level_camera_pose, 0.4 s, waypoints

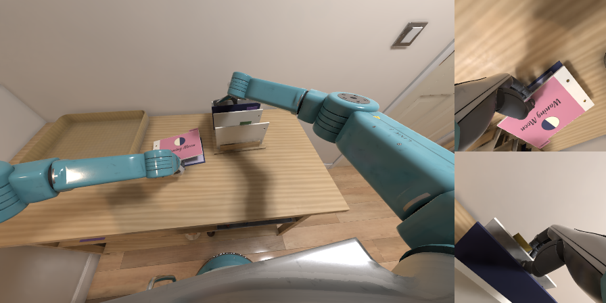R 34 397 603, 13 94 31, -14 -30 94, 17, tips 15 33 124, 21 64 125, 4 65 125. L -205 489 363, -19 33 93, -20 -94 29, 0, tips 18 -56 116, 21 -68 127, 4 -69 125. Base. Head -11 52. Camera 548, 0 79 62, 100 0 0
R509599401513594531486470594017t500500500i500500500m500500500 L449622341481533593480406529000t500500500i500500500m500500500 B500500500 E500500

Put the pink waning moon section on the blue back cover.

R509599401513594531486470594026t500491501i500501500 L448623341482532593480406529000t502488491i500514496m500504499
